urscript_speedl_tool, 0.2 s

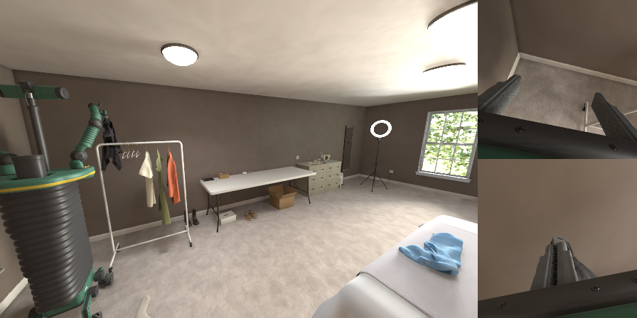R -1555 -195 1925, -27 33 90, 96 0 29, 4. L -1950 553 1529, -33 71 63, 88 0 47, 109. Base. Camera 916, 0 17 99, 100 2 0

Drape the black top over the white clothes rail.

speedl(in_tool([-0.130, 0.034, -0.130, 0.00, -0.39, -0.03]), a=5) # right
rq_move(246) # right
speedl(in_tool([0.000, -0.002, 0.000, 0.00, 0.00, 0.00]), a=5) # left
rq_move(3) # left
set_base([0.000, 0.000, 0.00])
